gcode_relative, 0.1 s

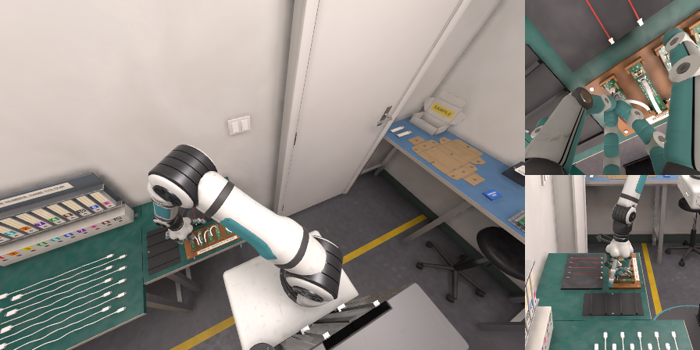R 466 351 858, 9 -2 -100, -100 -4 -9, 0, tips 0 -6 142, 89 -29 145, 6 6 143, -6 5 143, -90 -30 145. Base. Camera 12 159 1731, 58 -26 -77, -40 -92 0

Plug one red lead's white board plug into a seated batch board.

G91 G1 X-0.3 Y0.7 Z-0.6 A0.0 B0.0 C0.0 S0.3
